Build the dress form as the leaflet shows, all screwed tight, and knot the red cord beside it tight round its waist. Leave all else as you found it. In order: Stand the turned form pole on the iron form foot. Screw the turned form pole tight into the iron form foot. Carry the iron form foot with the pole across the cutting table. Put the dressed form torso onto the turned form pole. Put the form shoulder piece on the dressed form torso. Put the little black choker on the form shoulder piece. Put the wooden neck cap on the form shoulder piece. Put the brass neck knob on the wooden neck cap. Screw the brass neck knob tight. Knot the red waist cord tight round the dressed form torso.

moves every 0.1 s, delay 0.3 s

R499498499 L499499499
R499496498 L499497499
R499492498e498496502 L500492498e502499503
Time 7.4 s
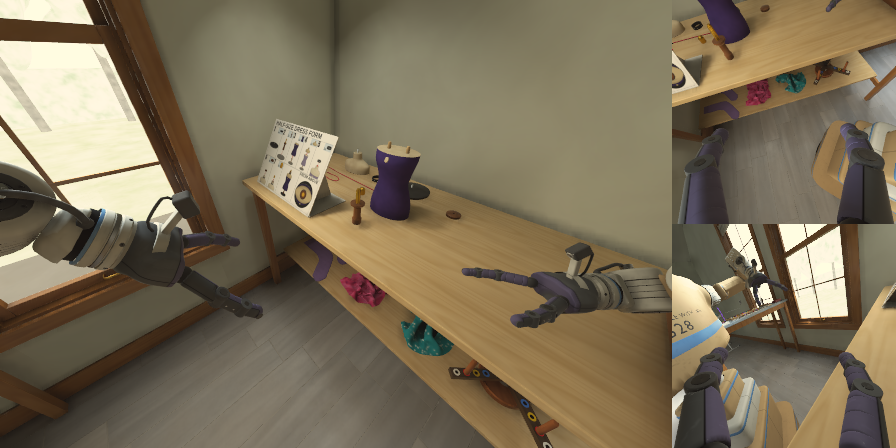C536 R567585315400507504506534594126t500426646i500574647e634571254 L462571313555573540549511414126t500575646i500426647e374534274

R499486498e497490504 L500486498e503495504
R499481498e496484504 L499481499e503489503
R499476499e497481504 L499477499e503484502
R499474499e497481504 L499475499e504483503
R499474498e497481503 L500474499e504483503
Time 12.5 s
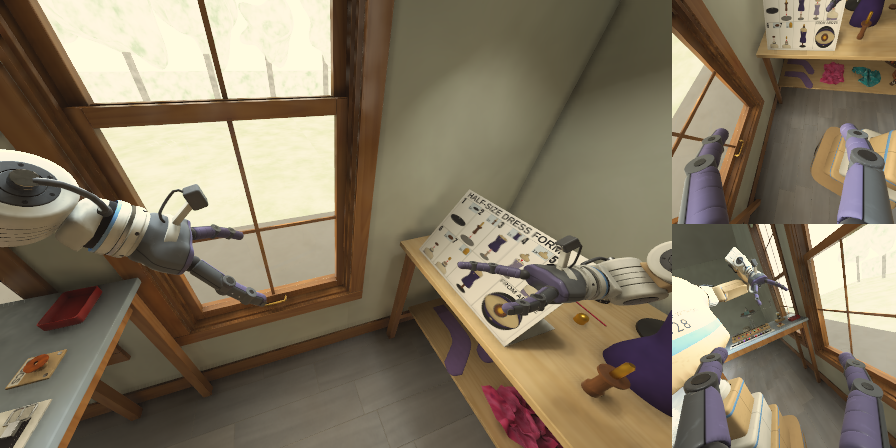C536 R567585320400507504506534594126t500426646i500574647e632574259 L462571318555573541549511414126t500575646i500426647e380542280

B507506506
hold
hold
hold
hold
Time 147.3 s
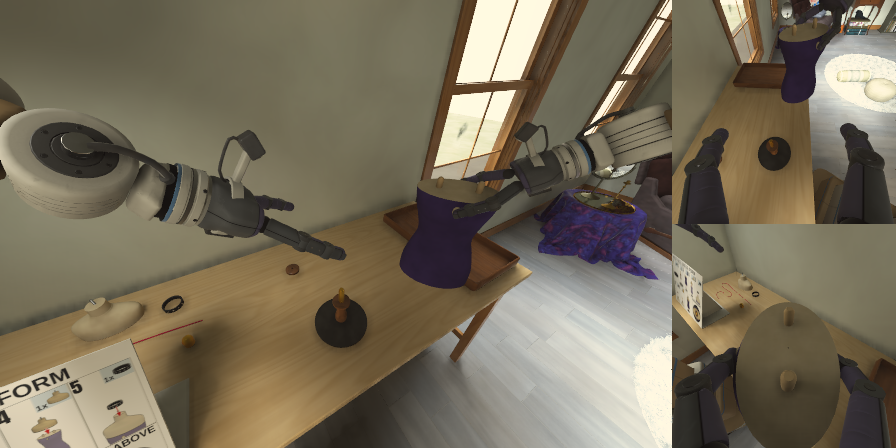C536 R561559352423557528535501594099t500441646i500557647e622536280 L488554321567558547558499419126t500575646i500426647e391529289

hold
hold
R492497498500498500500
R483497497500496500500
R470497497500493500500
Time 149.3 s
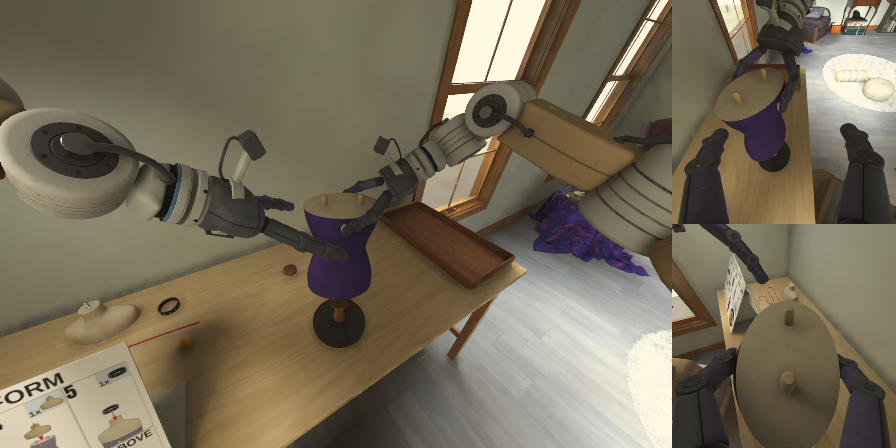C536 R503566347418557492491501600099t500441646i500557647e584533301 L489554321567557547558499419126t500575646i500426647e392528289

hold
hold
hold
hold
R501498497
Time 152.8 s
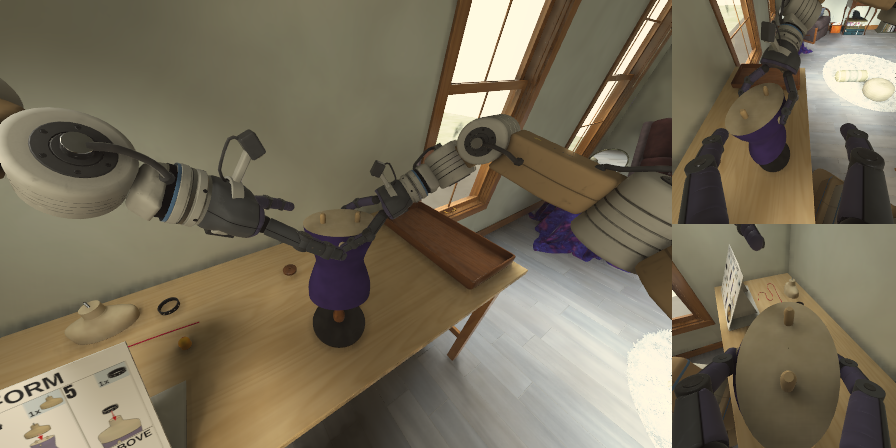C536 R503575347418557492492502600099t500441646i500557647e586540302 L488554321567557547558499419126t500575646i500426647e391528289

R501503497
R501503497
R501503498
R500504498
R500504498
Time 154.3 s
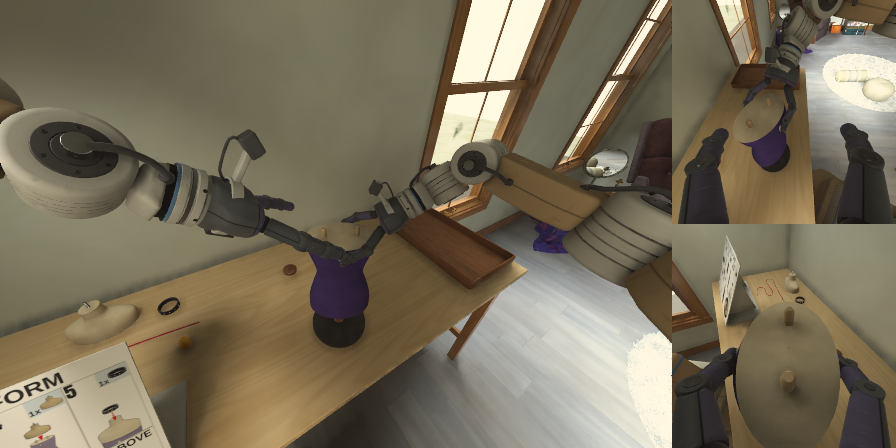C536 R503585347418557492492502600099t500441646i500557647e587546302 L488554321567557547558499419126t500575646i500426647e391528289

R501498498500500500500
hold
R500498498
hold
hold
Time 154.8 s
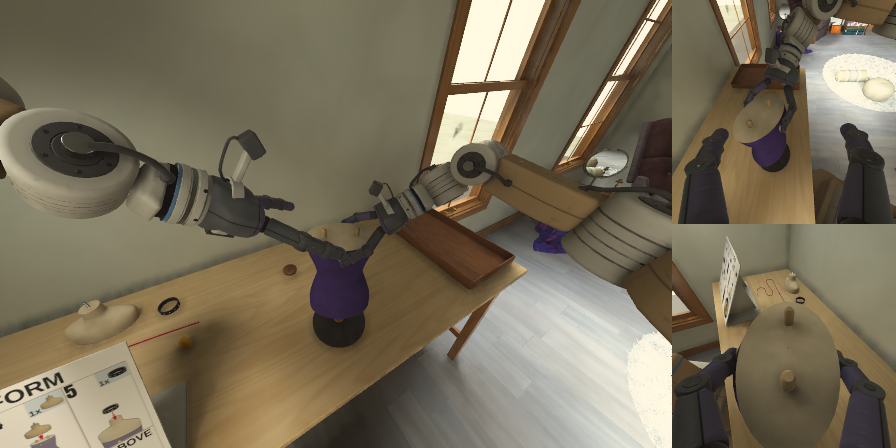C536 R503585347418556492492502600099t500441646i500557647e587546302 L488554321567557547558499419126t500575646i500426647e392529289

R501498498
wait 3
Rt500531499i500454494
Rt500512501i500482501
Rt500499500i500501500
Rt500497500i500503500
Rt500496500i500505501
Rt500485499i500515500
Rt500489500i500514499
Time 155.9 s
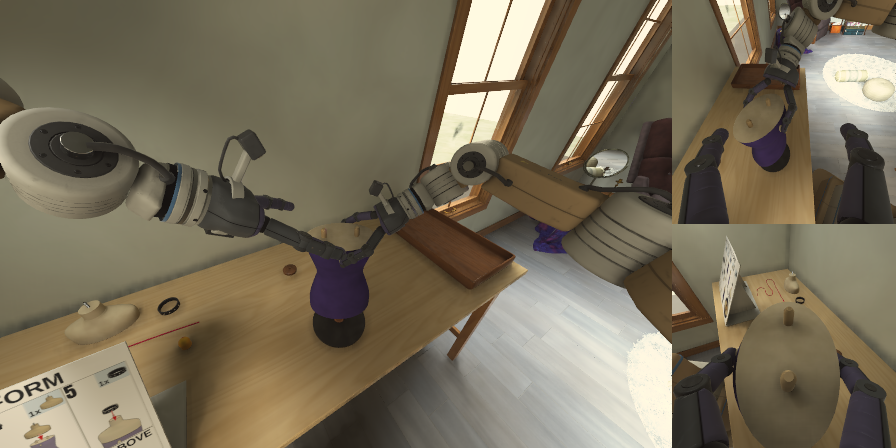C536 R503585347418556492492502600103t500439646i500559647e587546302 L488554321567557547558499419126t500575646i500426647e392528289

R500500498i500509499
Rt500498500
hold
hold
hold
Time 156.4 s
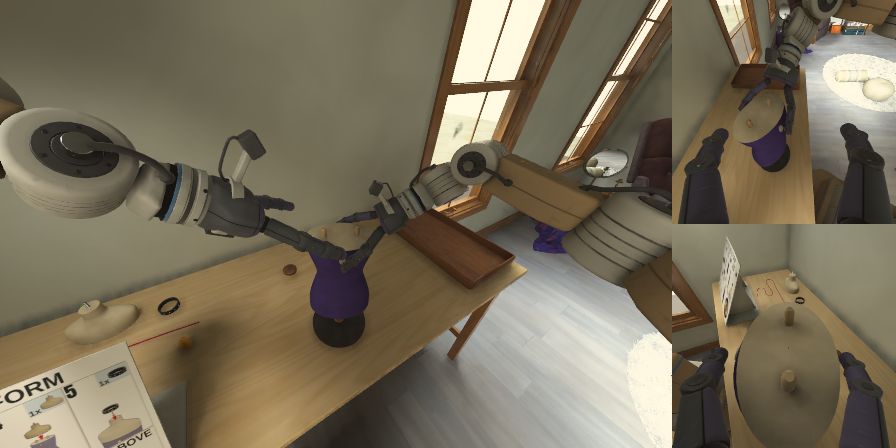C536 R503585348418556492492502600126t500426646i500574647e587546302 L488554321567557547558499419126t500575646i500426647e391528289

hold
R501500497
R502501497
R506496498
R512490499
R519483500
R525478500
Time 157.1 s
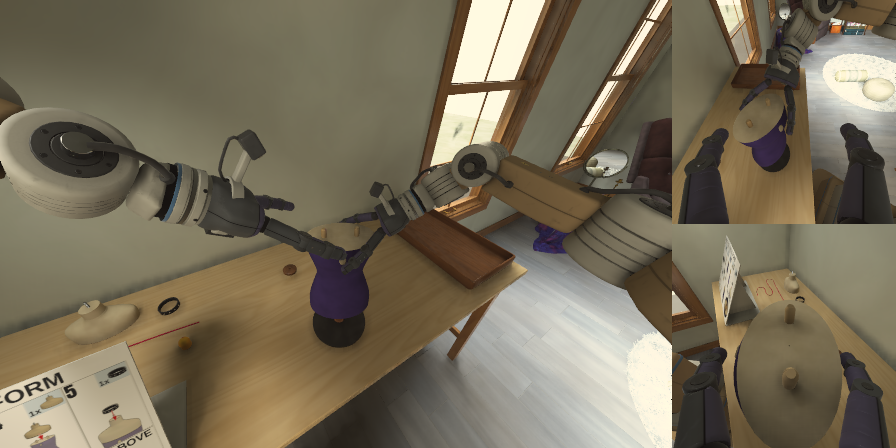C536 R503585347418556492492502600126t500425646i500574647e587546302 L488554321567557547558499419126t500575646i500426647e392528289

R528476500
R526478499
R519482499
R512488499
R506493498
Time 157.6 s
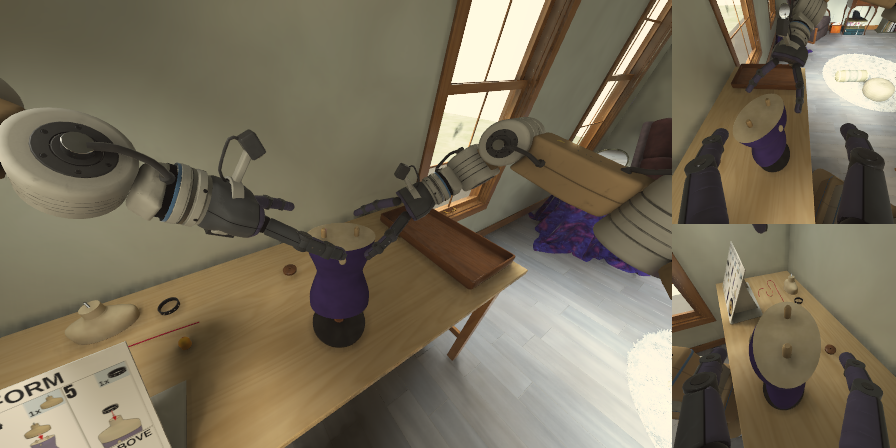C536 R515575349418556493492502600126t500425646i500574647e592540300 L488554321567557547558499419126t500575646i500426647e391529289

hold
hold
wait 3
R498500498
hold
hold
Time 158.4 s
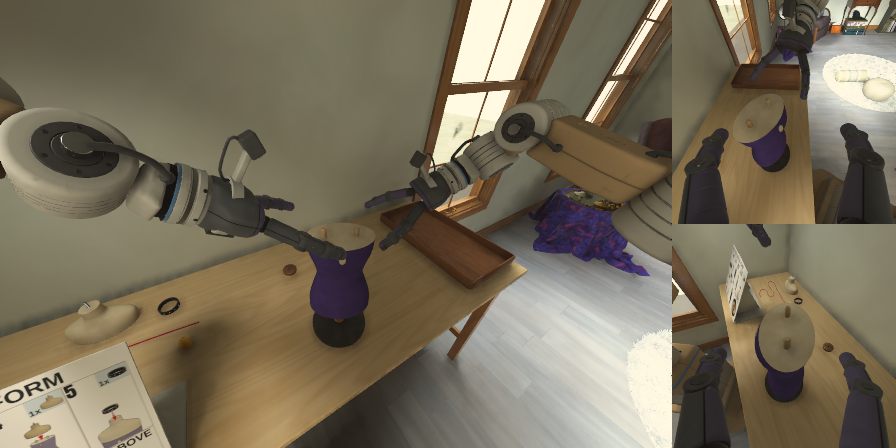C536 R520571349418556492492502600126t500425646i500574647e593535299 L488554321567557547558499419126t500575646i500426647e391528289

hold
R504495497 L493502501500498500500t500489500i500511500
R509490498 L485506505500496501500t500488500i500512500
R511487498e500487497 L474511511499492502500t500489500i500511500
R512486498e502485496 L464517516499489502500t500492499i500510499e478505485
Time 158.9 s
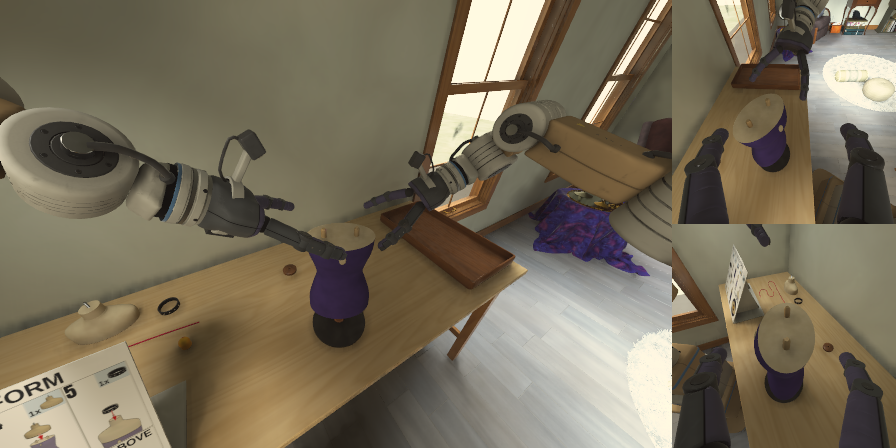C536 R520571349418556492492502600126t500425646i500574647e593535299 L488554321567557548558499419126t500574646i500426647e391528289

R510489498 L457521518499486502500t500493500i500511500e475507482
R506493498 L453522519498484501500t500494500i500511500e477513483
R502496498 L452523519498484501500t500494500i500505500
L451523519498483501500t500494500i500505500
L451524516498482501500t500493500i500504500
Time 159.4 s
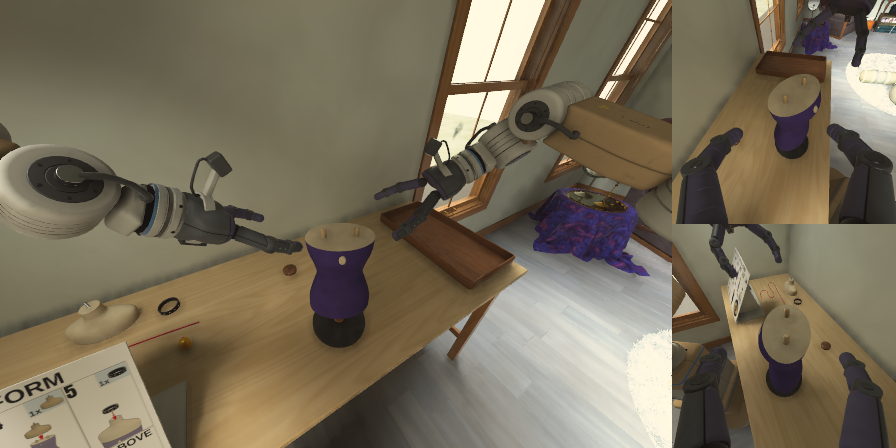C536 R526566350418556493492502600126t500425646i500574647e595529298 L470564330554560558573500432096t500557646i500445647e382532283

L451524514499481501500t500501500i500507500
L450524512500480501500t500489500i500524498
L450523510500479501500t500498500i500501500
L449523509499478501500t500497500
L449524507499478501500
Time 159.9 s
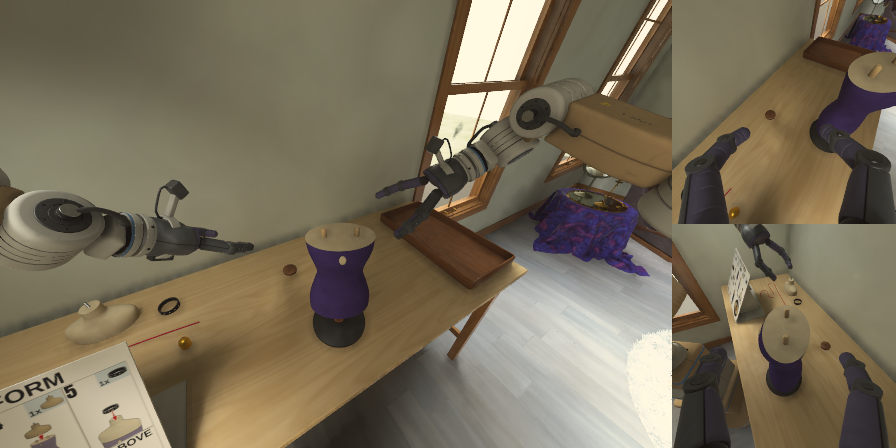C536 R526565350418556492492502600126t500425646i500574647e595529298 L442578340532563571592498460081t500551646i500454647e371541273

L449524505499478501500
L448524504499477500500e496505491
L448523503499477500500e495506494
L449522502500478501500e498508495
L449524500499477501500
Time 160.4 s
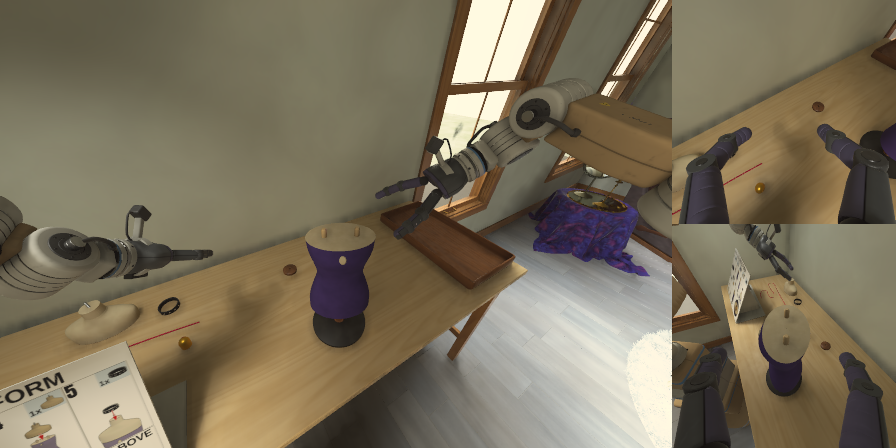C536 R526565350418556492492502600126t500425646i500574647e595529298 L412592345500565576600499501077t500547646i500454647e366547265

L449524500499477500500
L449525499500477500500
L449524497500477500500
R501499497 L449524496500478500500
L450525495501479501500
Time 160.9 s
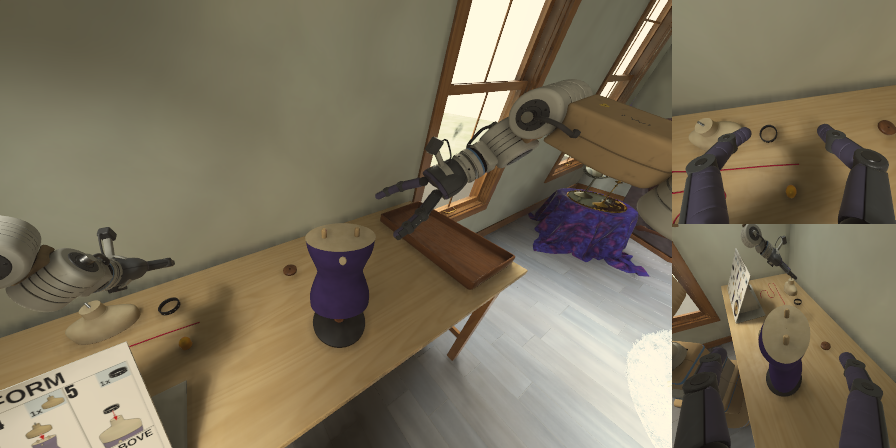C536 R526566350418556492492502600126t500425646i500574647e595529298 L382607346469566568590499543077t500547646i500453647e364551261

L451527492502480502500
L453527490502481503500
L457526488503484504500
L464524488504488505500
L475517490503492505500
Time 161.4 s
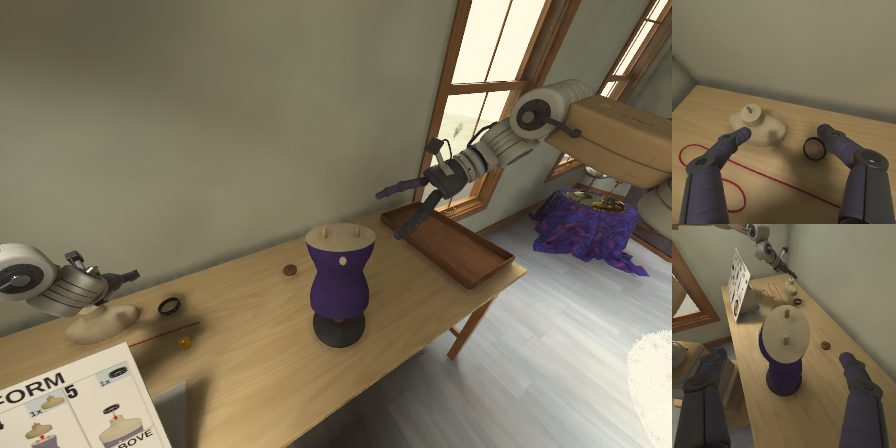C536 R526565350418556492492502600126t500425646i500574647e595529298 L352622342443565551566499575077t500547646i500453647e364556260

L485511492502495504500
L494505496502498502500
hold
hold
hold
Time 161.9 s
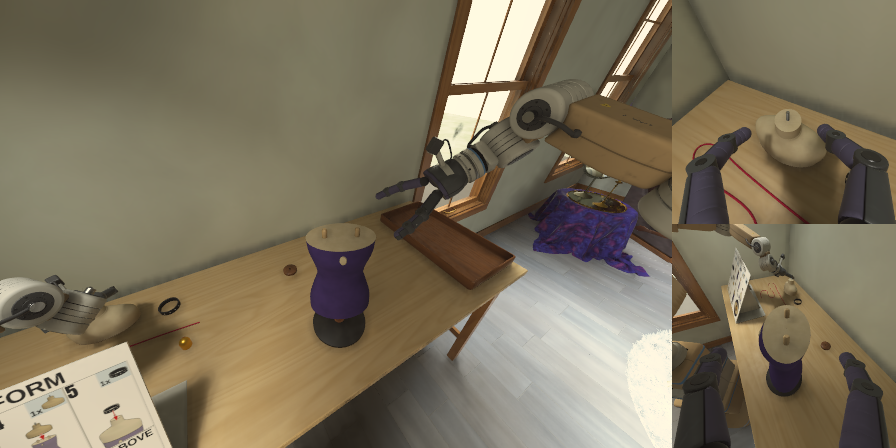C536 R527565350418556492492502600126t500425646i500574647e595529298 L336632337430558542552501586077t500547646i500453647e365561260

hold
hold
L502497500
R502499498 L504497500
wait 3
L499501500t500496500i500505500
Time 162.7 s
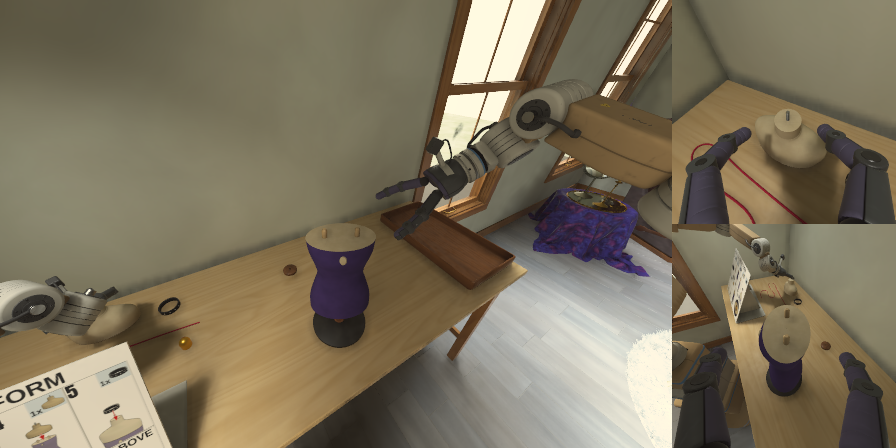C536 R527566350418557492492502600126t500425646i500574647e595529298 L337632337430557543552500585077t500547646i500453647e365561260

L497505503
L494511506
L491516508t500496500i500505500
L489517509t500496500i500505500
L490516509t500496500i500505500
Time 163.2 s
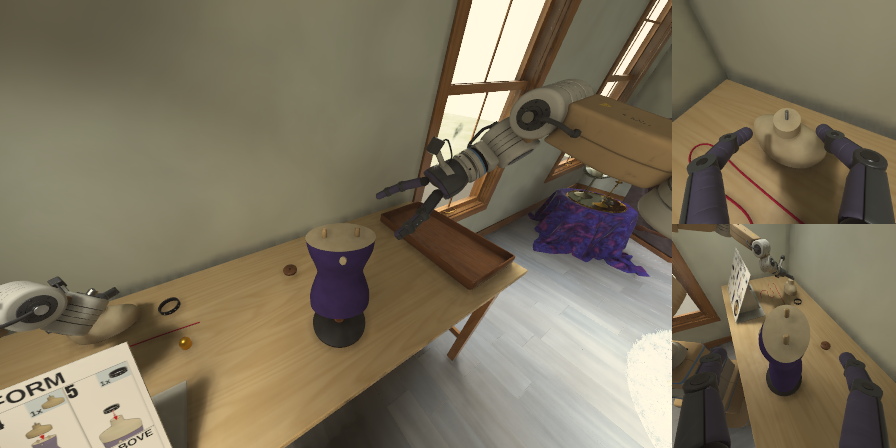C536 R527565350418556492492502600126t500425646i500574647e595529298 L336634338430557543552500585072t500545646i500456647e365562261

L492512506t500495500i500505500
L494508503t500495500i500505500
L497503501t500495500i500505500
L500501500t500495500i500505500
L501499499t500495500i500505500
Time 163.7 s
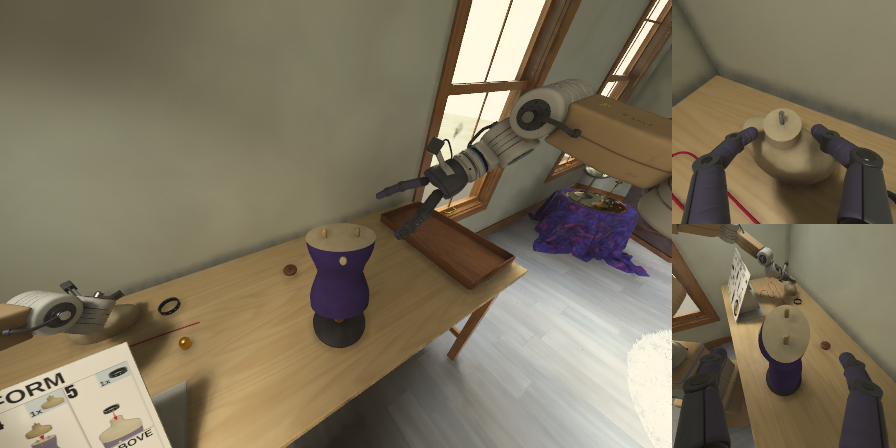C536 R527565350418557492492502600126t500425646i500574647e595529297 L330643343430557542552500586060t500539646i500463647e369567266

Lt500494500i500505500
Lt500494500i500505500
L501498499t500494500i500501500
Lt500494498i500509498
Lt500482494i500528491
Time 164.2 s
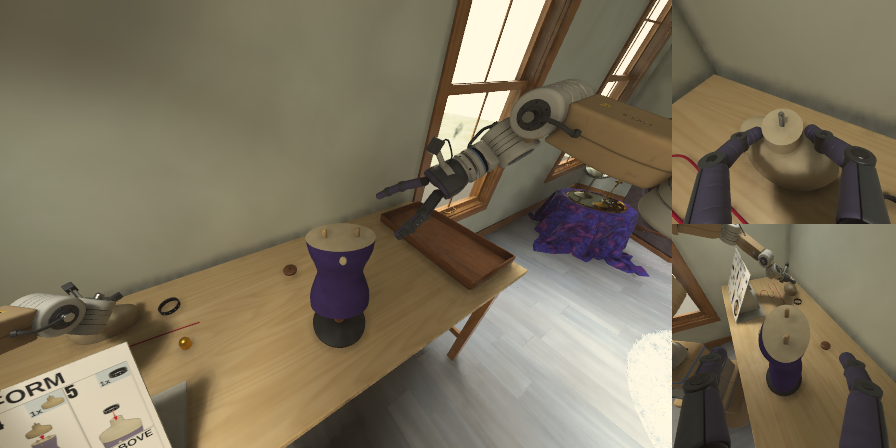C536 R527565350418556492492502600126t500425646i500574647e595529297 L329645343430557543552500585046t500531646i500469647e370568267

Lt500471487i500544479
Lt500468485i500548475
Lt500467485
Li500548475
hold
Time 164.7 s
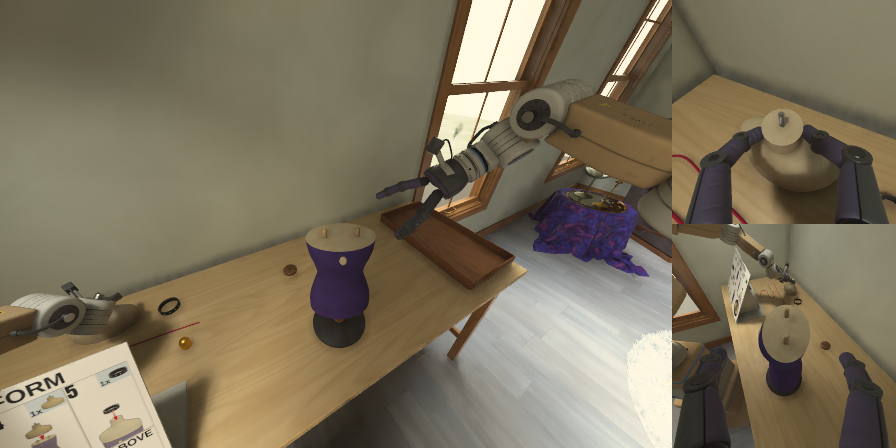C536 R527565350418556492492502600126t500425646i500574647e595529297 L329645344430557543552500585039t500527646i500471646e370568267

hold
hold
L500497498
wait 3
L501492499
L502486499
L503476500500501500500
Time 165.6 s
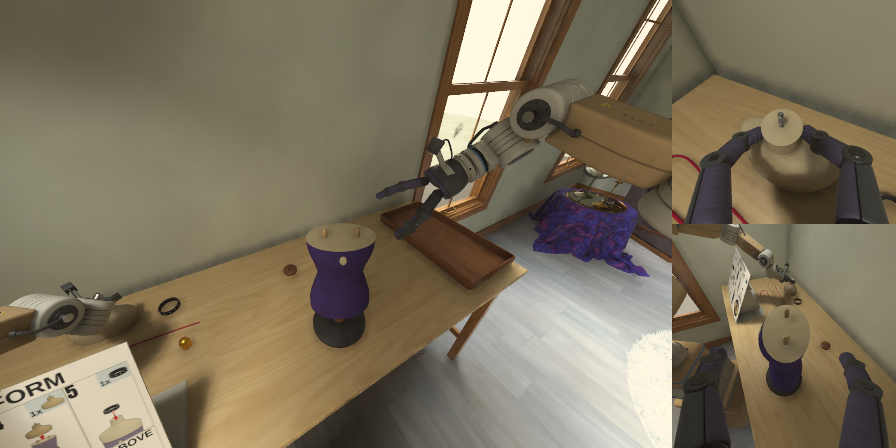C536 R527565350418556492492502600126t500425646i500574647e595529297 L329645343430557543552500585039t500526645i500471646e370567267

L505467502500502500500
L511460506500503500500
L518456511500506500500
L527455516500509500500
L532457519500511501500
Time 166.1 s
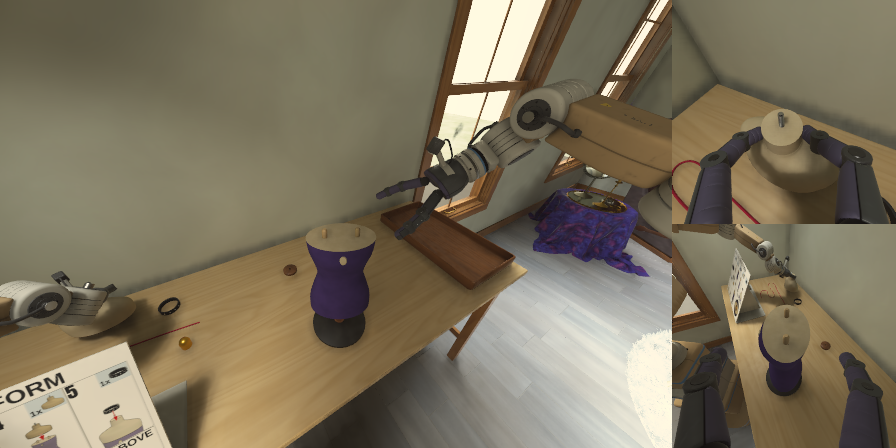C536 R527565350418556492492502600126t500425646i500574647e595529297 L331634344431557544554500584039t500526645i500471646e367563264

L536459520500513501500
L538462520500514500500
L540462520500515500500
L541463520500515500500
L541463519500514500500
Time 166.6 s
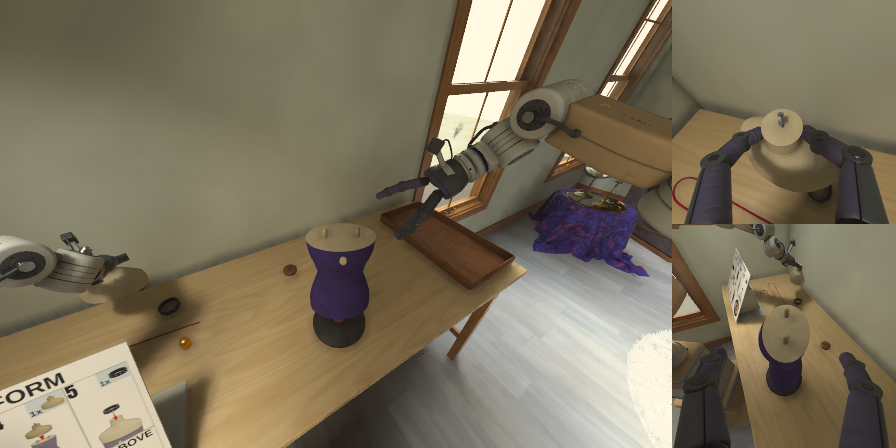C536 R527565350418556492492502600126t500425646i500574647e595529297 L347612355441557557570500572039t500526645i500471646e365555263

L542462519500514500500
L542463518500514500500
L543463517500514500500
L542463515500513499500
L542463514500513500500
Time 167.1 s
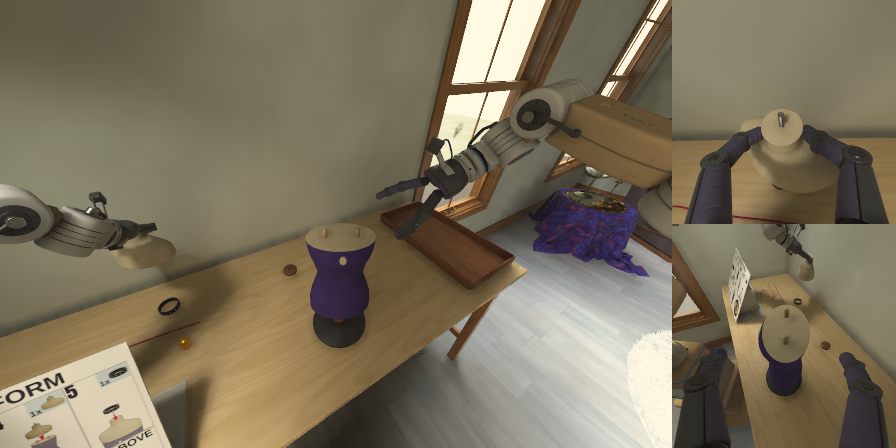C536 R527565350418556492492502600126t500425646i500574647e595529297 L369592367459557571587500550039t500526645i500471646e368549268

L543462514500513500500e517481519
L543462513500513500500e518479518
L544461511500512500500
L544461510500511499500
L545462509500511500500
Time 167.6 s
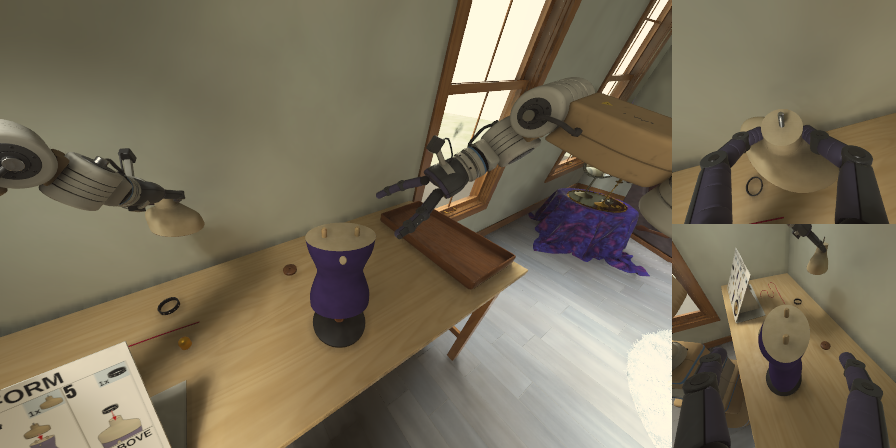C536 R527565350418557492492502600126t500425646i500574647e595528297 L393572376478558579596500526039t500526645i500471646e375540277

L544461507501510500500e526473514
L541464505501508500500e525471509
L535468503500506500500e525474507
L526476501500504500500e521481506
L517483500e515486503
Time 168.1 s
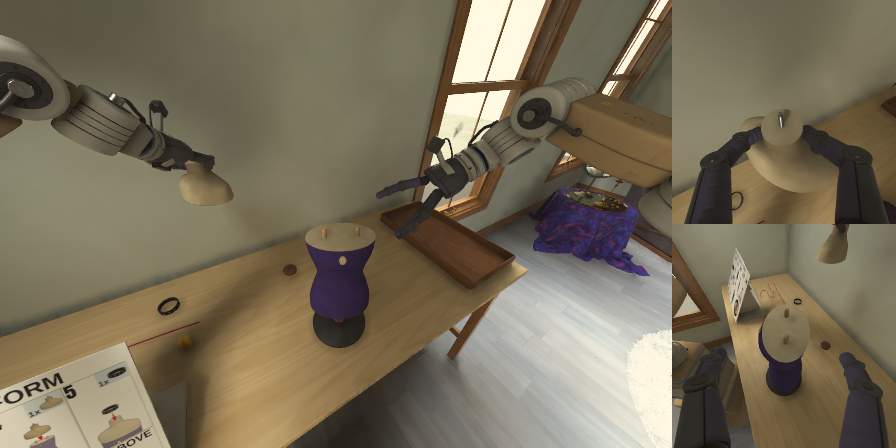C536 R527565349418556492492502600126t500425646i500574647e595529297 L417552382495558582600500506039t500526645i500471646e386528285

L508492499501501500500e507494501
hold
L499498498
hold
hold
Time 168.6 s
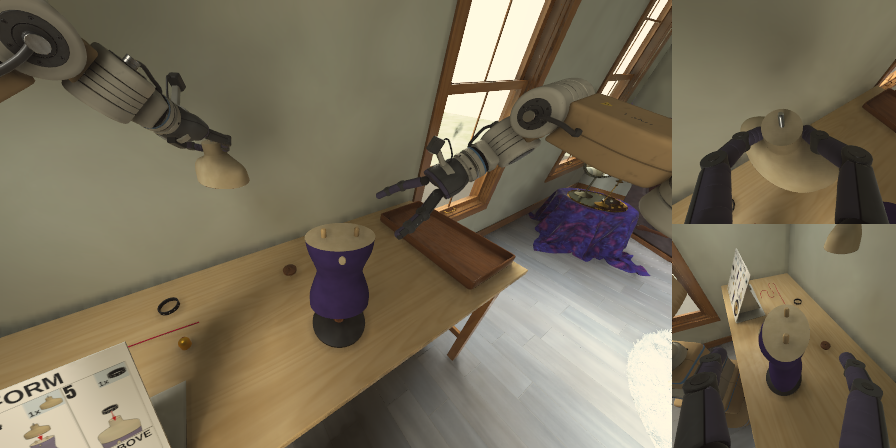C536 R527565349418556492492502600126t500425646i500574647e595529297 L427543383499557582600500501039t500526645i500471646e395518287

B500496502
B499490505
B498483509
B497476512
L503498498500500500500 B496469515
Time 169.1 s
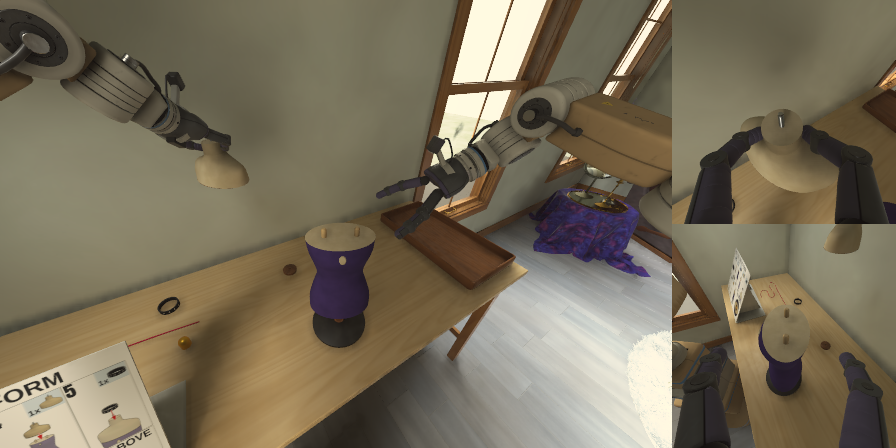C536 R527565349418557492492502600126t500425646i500574647e595529297 L427543383499557582600500501039t500526645i500471646e395518287

B495462518
L502498498 B495456521
B495451524
B494446527
B493441529
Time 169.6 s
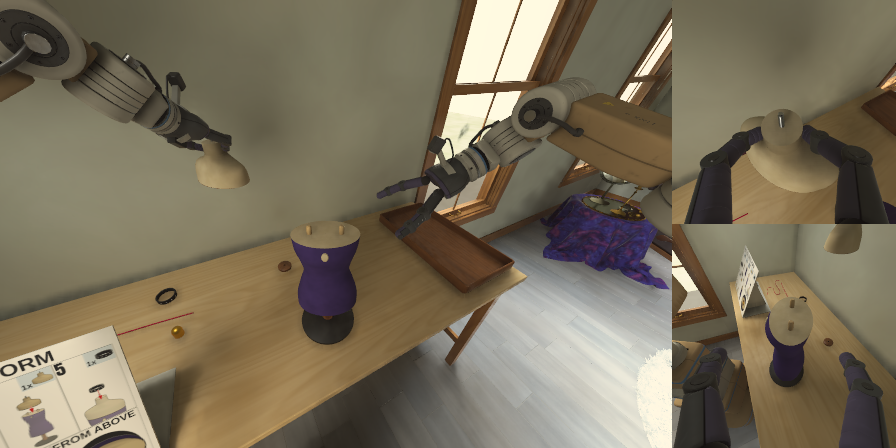C536 R527565349418556492492502600126t500425646i500574647e594529297 L427543383499557582600500501039t500526645i500471646e393518288

B493438529
B493435531
B493432533
B493431534
B493430534
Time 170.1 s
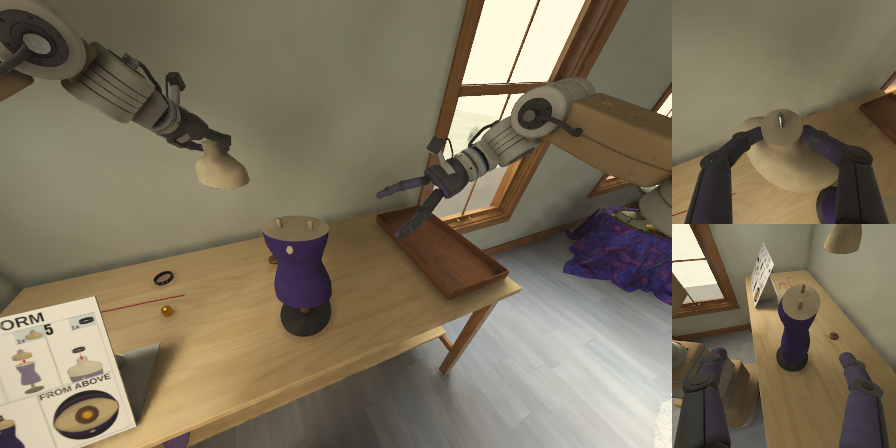C536 R527565350418556492492502600126t500425646i500574647e592529297 L427543383499557582600500501039t500526645i500471646e392518289

R500499497 Lt500469487i500548474 B493428535
B493430534
B493432533
B493433533
B494436531
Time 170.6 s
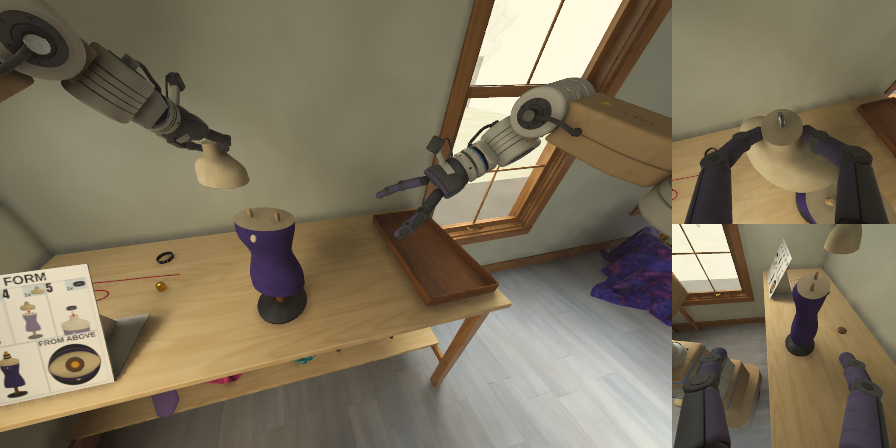C536 R527565349418556492492502600126t500425646i500574647e592529297 L427543383499557582600500501039t500526645i500471646e391518289

B494440529
B494444527
B494450525
B495454523
B495461519
